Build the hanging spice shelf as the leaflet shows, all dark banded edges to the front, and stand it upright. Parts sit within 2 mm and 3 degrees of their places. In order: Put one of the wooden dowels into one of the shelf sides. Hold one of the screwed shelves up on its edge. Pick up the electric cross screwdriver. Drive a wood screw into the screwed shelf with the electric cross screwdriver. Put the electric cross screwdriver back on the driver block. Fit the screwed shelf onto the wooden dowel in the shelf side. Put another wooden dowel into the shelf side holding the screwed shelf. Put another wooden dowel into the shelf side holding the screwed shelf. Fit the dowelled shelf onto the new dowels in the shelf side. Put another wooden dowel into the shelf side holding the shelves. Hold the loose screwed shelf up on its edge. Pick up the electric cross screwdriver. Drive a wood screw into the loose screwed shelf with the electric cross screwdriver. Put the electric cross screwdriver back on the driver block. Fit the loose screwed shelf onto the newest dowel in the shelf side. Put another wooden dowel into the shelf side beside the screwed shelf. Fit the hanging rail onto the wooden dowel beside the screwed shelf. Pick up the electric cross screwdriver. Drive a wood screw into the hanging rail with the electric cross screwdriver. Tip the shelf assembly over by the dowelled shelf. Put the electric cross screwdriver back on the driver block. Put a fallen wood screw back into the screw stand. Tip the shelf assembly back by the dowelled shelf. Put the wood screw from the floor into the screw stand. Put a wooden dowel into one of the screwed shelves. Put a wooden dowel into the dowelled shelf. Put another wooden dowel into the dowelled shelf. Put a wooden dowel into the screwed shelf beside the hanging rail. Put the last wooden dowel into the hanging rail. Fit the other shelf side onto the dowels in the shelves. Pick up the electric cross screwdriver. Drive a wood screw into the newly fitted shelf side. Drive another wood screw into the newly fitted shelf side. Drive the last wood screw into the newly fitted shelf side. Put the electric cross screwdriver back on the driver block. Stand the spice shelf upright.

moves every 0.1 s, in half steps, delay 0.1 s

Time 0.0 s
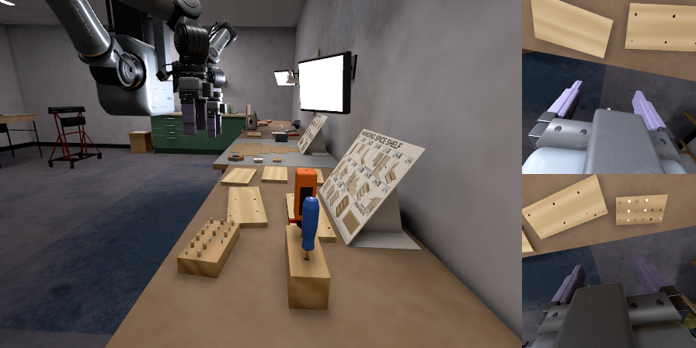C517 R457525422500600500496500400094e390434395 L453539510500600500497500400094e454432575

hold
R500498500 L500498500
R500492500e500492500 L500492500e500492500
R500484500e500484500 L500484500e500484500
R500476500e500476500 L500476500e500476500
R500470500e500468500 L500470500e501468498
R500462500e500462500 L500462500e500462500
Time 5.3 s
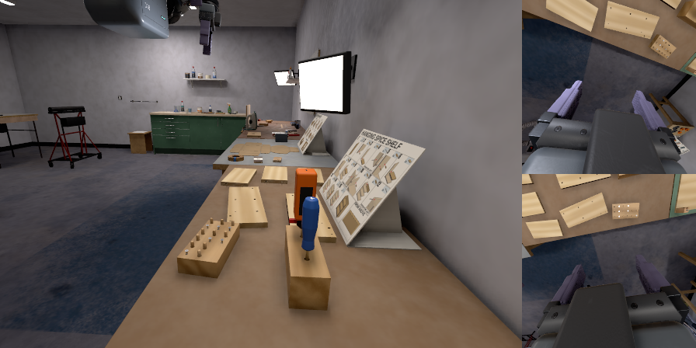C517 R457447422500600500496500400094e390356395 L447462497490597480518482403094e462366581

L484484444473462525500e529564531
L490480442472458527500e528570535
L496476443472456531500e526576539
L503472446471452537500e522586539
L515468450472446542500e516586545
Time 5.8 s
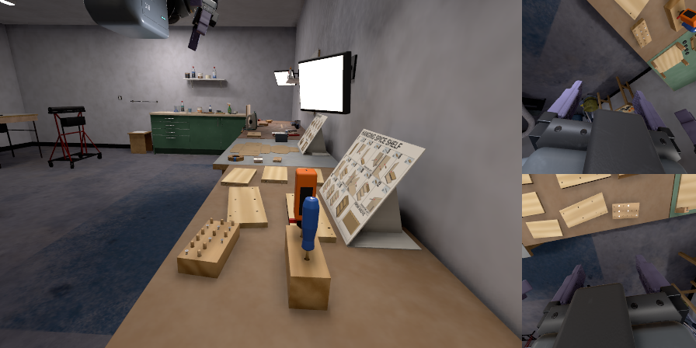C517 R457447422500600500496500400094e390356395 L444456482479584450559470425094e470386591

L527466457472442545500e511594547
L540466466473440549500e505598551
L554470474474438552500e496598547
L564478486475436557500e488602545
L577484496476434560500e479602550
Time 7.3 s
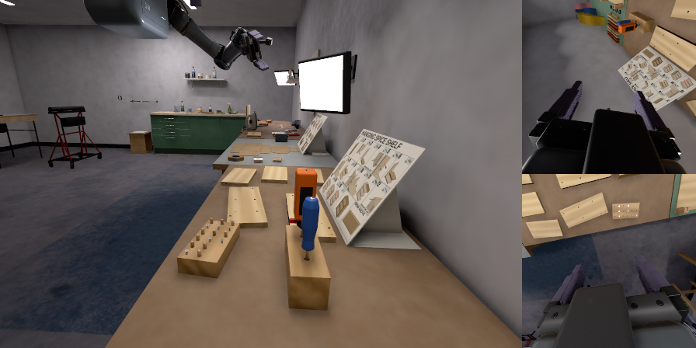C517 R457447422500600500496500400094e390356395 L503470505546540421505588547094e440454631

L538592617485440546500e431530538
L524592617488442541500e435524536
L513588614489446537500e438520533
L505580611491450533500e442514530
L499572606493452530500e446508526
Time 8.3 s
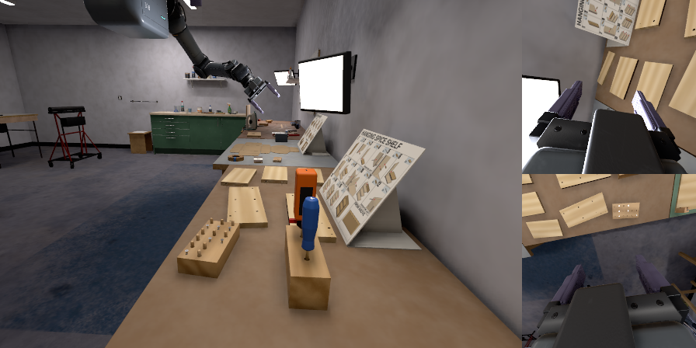C517 R457447422500600500496500400094e390356395 L508511562568566467429570494094e411461646

L489524543498482508500
L492518532499486506500
L496510518500492504500
hold
hold
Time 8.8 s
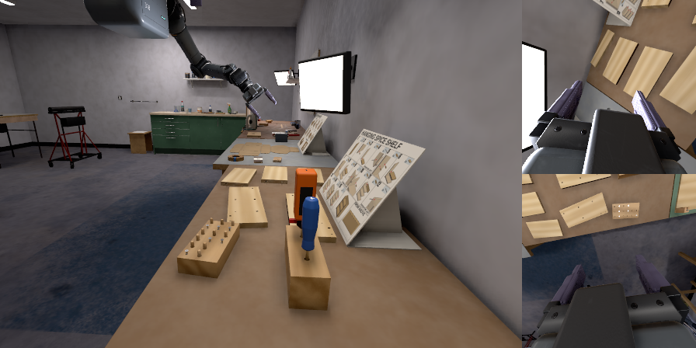C517 R457447422500600500496500400094e390356395 L506516571567570475426565484094e408460648

L500500500
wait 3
R506504501501498498500
R513510500504496495500
R522516499508494493500
R529522500510490489500e498540475
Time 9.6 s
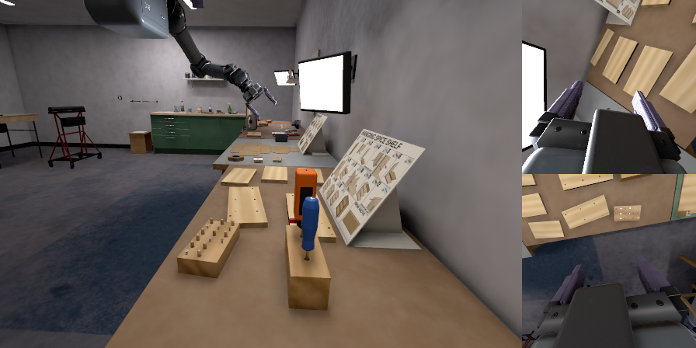C517 R459449422503600503499503400094e390359394 L506516571567570475426565484094e408460648

R536526499509490485500e498552471
R542532500510490483500e498556471
R547538498511488481500e498564471
R551544495513488477500e497576470
R554548494512490475500e494584471
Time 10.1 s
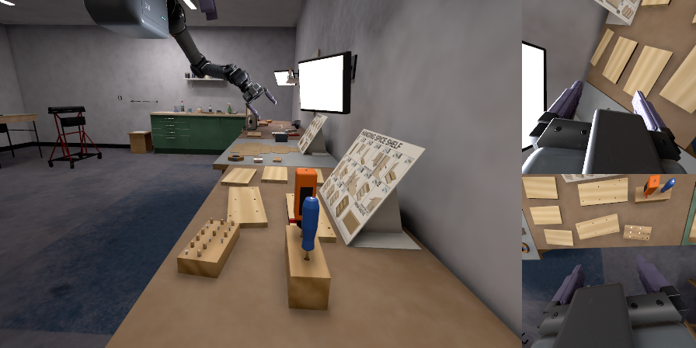C517 R471458421519597515512513402094e390375385 L506516571567570475426565484094e408460648

R555554491510492474500e492590474
R552562487508494473500e490598480
R551568482506498474500e484606482
R547574480503500475500e485610491
R540584477500502476500e483614499
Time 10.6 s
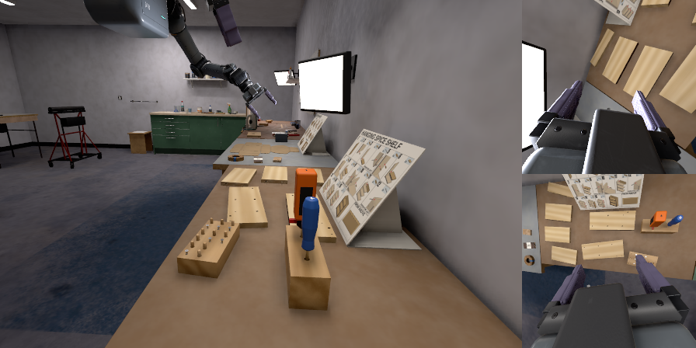C517 R485476417540589523520516403094e387402380 L506516571567570475426565484094e408460648

R533590478499506479500e481616507
R522596477494510484500e478610514
R512604479493510488500e474612523
R499610479493510492500e470606530
R488612483491512496500e468598536
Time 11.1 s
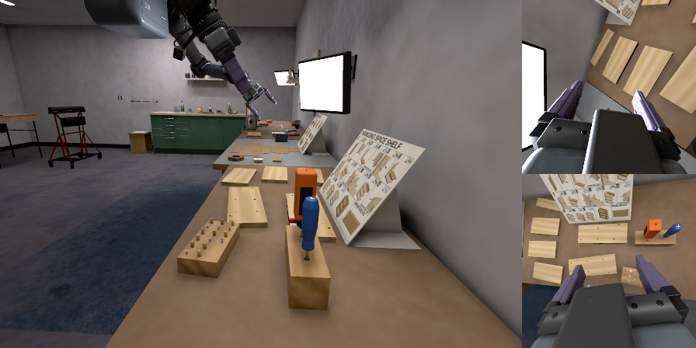C517 R490504411553583516515509402094e381432385 L506516571567570476426565484094e408460648

R477612487491514500500e468590540
R471610491492516503500e468584545
R467604491493516506500e469574547
R461598493494518508500e471566548
R459590494496518509500e474558545
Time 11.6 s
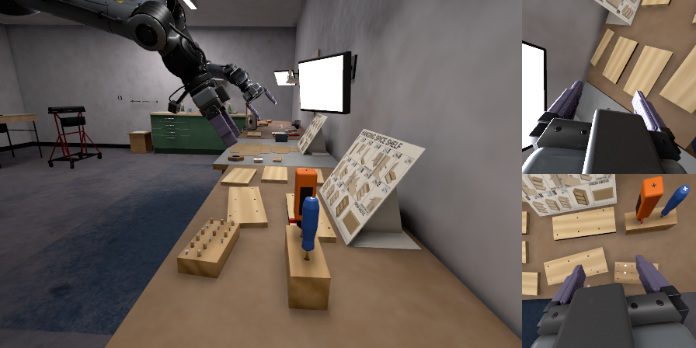C517 R482533408551586502500503400094e373454397 L506516571567570475426565484094e408460648

R458582496498518510500e475548544
R461570497498518510500e480540539
R465560499498516508500e482532534
R467548500499512506500e485524526
R476532500499508506500e489516519
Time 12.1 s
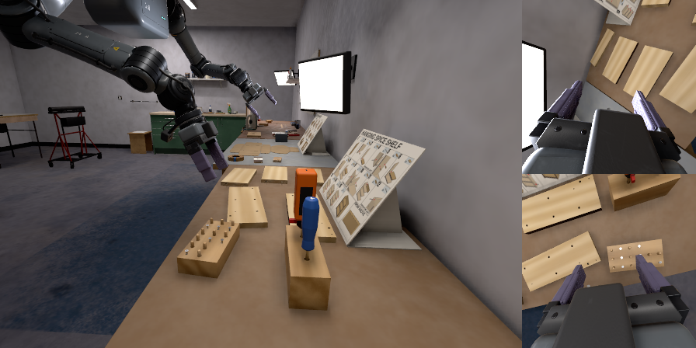C517 R471552408543590494485501401094e368464407 L506516571567570475426565484094e408460648

R487520500e496510514
R495508502499502502500
R497502501
hold
hold
R502532501500500500460 L500500500498498499460
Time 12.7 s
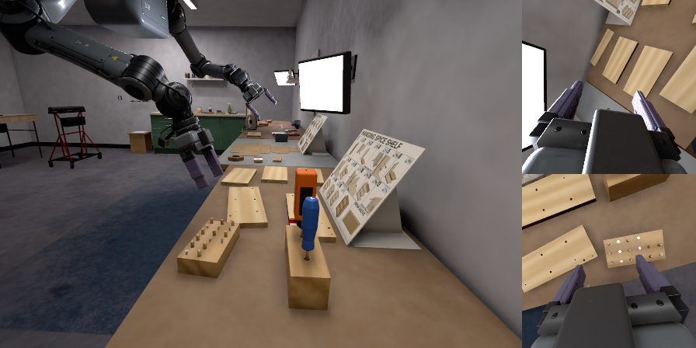C517 R469554408541591493483500401094e367466409 L506516571567570475426565484094e408460648

R503562499500500500460 L500500500498498499460
R501570503501500498460 L499500502500500500460
R500564500
R498558499
R500550500500500500460 L500500500500500500460
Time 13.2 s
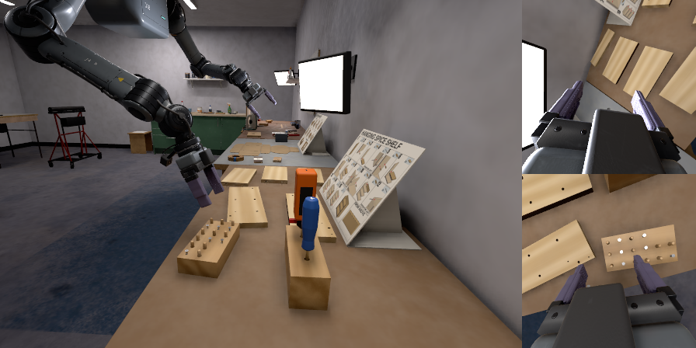C517 R469570408542590493483500401072e373471415 L506516571567570476426565483077e408460648

R500530500500500500460 L500500500500500500460
R500508500500500500469 L500500500500500500460
L501500498500500500460
hold
hold
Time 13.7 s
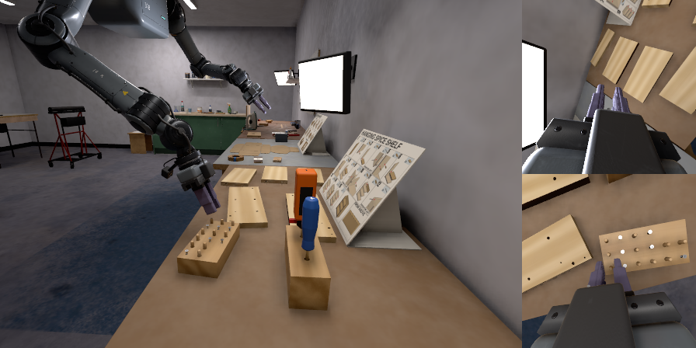C517 R470575408542590493483501401020e374473416 L506516571568570476426566483005e408460648

hold
hold
R500518500499500502500
R500536500
R499538502
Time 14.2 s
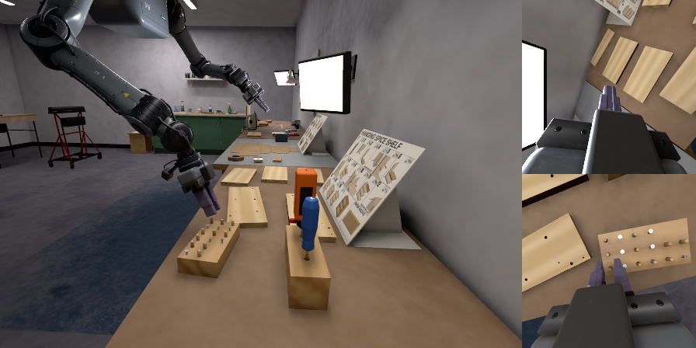C517 R470579408541591493483500401020e377474418 L506516571568570476426566483000e408460648

R498526499
R498514499
hold
hold
R500500500498500499480
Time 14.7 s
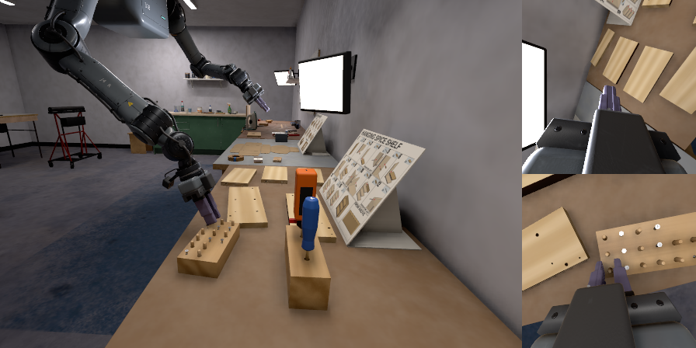C517 R469583408541591493483500401020e378475420 L506516571568570476426566483000e408460648

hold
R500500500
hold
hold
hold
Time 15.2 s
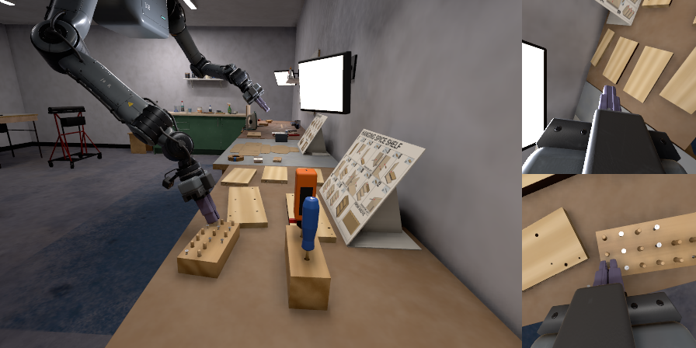C517 R469583408542591492483499401006e378475420 L506516571567570476426565483000e408460648

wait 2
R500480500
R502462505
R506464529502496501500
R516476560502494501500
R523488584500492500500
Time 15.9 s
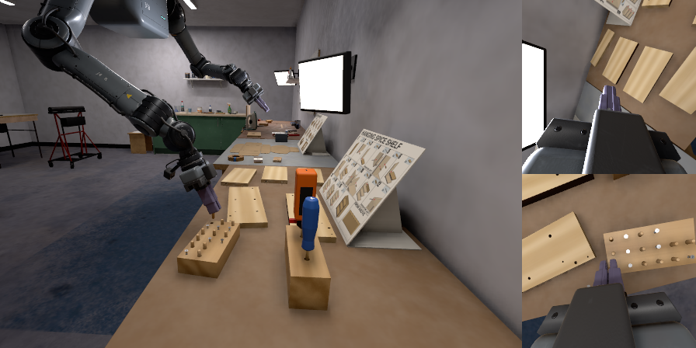C517 R471576415542591494485500401006e375474419 L506516571567570476426565483000e408460648

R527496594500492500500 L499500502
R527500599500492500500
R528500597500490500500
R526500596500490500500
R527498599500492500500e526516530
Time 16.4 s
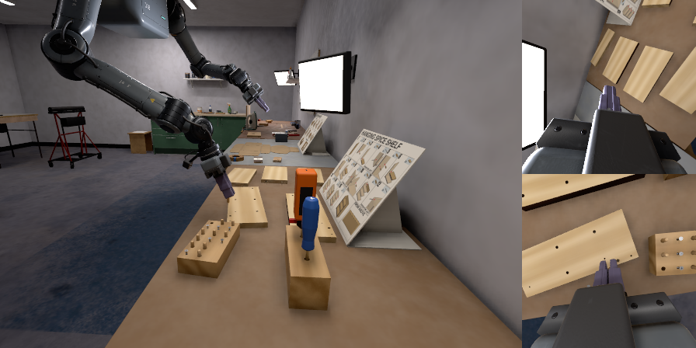C517 R479575441542591497494500400006e379480427 L506516571568570476426566483000e408460648

R527498599500492500500
R528498597501490498500
R525500598501490498500
R525500598500492500500
R528500597502492501500
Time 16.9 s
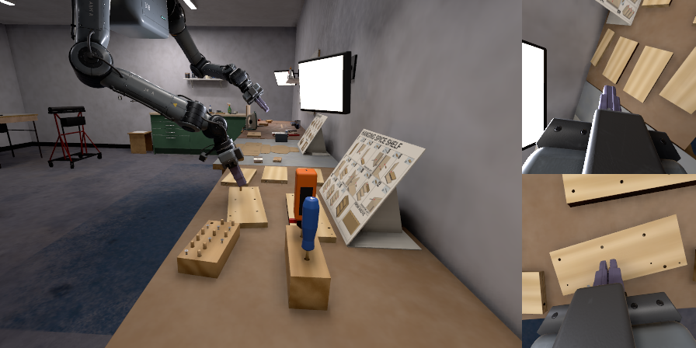C517 R486575468542591501502500400006e388484438 L506516571568570476426566483000e408460648

R528500597502490501500
R524502595500490500500
R522506590500492500500
R518524570500494500500
R513538548500496500500
